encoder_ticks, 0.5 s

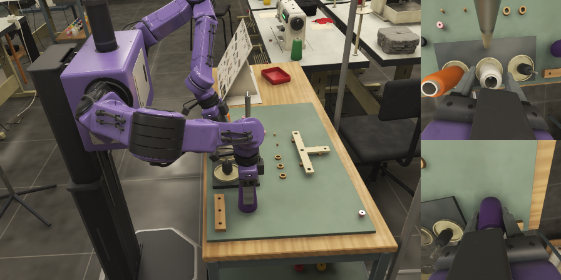R joints 122 54 38 121 74 70 -140, 418 -243 871, 0 0 -100, -2 -100 0, 49. L joints 118 17 58 128 57 66 -100, 373 5 915, 33 -10 -94, -28 -96 0, 66. Torso joints 757. Base. Camera 343 -995 1589, -2 82 -57, 100 -3 -8
3431,2667,2480,3426,2890,2844,452,49,3394,2241,2707,3510,2696,2802,910,66,757,0,0,2048

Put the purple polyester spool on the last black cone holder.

3537,2633,2551,3484,2973,2948,401,39,3484,2332,2779,3494,2876,2921,832,59,757,0,0,2048
